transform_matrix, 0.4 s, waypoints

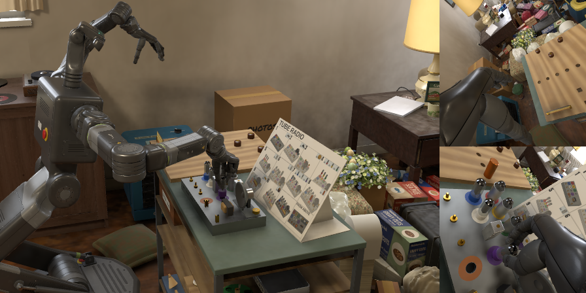R 451 -420 113, 1 -1 -100, 86 52 0, 18, tips 15 29 124, 24 61 125, 7 63 125, -10 43 56, -22 42 51. L 434 192 403, 0 0 -100, -100 0 0, 96, tips 15 12 123, 21 -106 124, 4 -106 125, -13 -107 122, -28 -104 102. Base. Camera -415 -1997 1006, 44 81 -39, 88 -47 1
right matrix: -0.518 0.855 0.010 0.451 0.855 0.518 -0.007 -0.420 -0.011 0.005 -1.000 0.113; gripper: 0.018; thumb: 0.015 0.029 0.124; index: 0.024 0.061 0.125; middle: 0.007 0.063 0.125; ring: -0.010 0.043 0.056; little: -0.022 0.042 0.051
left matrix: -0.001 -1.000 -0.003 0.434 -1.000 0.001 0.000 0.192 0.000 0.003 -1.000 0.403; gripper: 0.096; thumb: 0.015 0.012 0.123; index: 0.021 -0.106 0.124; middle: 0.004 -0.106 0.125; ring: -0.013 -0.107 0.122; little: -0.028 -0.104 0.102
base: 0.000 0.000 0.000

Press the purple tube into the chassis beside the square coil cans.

right matrix: -0.518 0.855 0.010 0.451 0.855 0.518 -0.006 -0.421 -0.010 0.005 -1.000 0.103; gripper: 0.003; thumb: 0.017 0.056 0.114; index: 0.021 0.049 0.120; middle: 0.006 0.049 0.119; ring: -0.011 0.043 0.055
left matrix: -0.001 -1.000 -0.002 0.434 -1.000 0.001 0.000 0.191 0.000 0.002 -1.000 0.403
